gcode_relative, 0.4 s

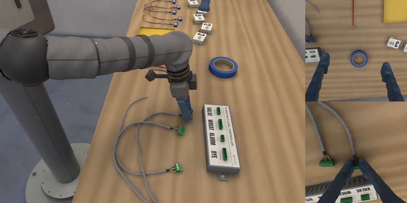R 610 178 868, 24 9 -97, -35 94 0, 14. L 533 431 1138, 0 0 -100, -18 98 0, 124. Camera 759 -313 1443, -34 60 -72, 86 51 1

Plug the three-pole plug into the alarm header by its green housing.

T1 G91 G1 X9.7 Y1.7 Z34.5 A10.4 B1.7 C-2.3 S0.0
